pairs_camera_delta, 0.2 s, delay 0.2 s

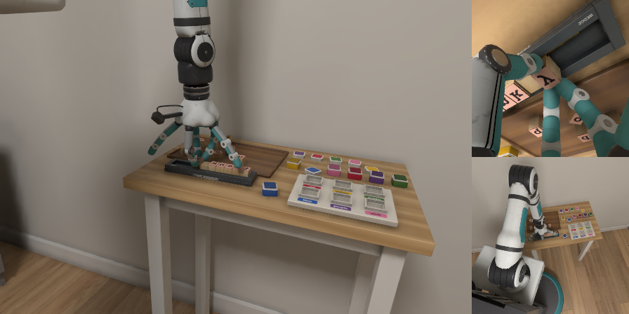R -90 0 793, 0 91 40, 32 -38 86, 19, tips 0 -26 147, 112 -36 129, 7 11 147, -7 11 147, -112 -36 129. Base. Camera 328, 4 -93 -36

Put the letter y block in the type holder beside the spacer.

position x=+2 y=+5 z=+1 rotation rx=+0.0 ry=+0.0 rz=+0.0 grip=-15 thumb thumb_x=+0 thumb_y=+11 thumb_z=-5 index index_x=+0 index_y=+0 index_z=+1 middle middle_x=-4 middle_y=-6 middle_z=-4 ring ring_x=+4 ring_y=-6 ring_z=-4 little little_x=+0 little_y=+0 little_z=+1 | base forward=+0 left=+0 turn_left=+0.0
